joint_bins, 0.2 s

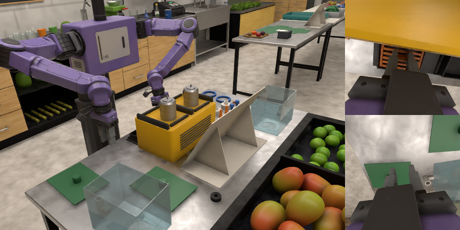R joints 118 68 43 108 -62 -80 -38, 466 -354 166, 0 1 -100, 100 9 0, 30. L joints 95 27 44 125 -114 -68 134, 348 103 41, 26 0 -97, 0 -100 0, 23. Torso joints 785. Base. Camera 1255 -886 718, -58 68 -45, 77 64 -4

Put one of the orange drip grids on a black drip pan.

128 128 128 128 128 128 128 81 128 128 128 128 128 127 129 108 128 128 128 128
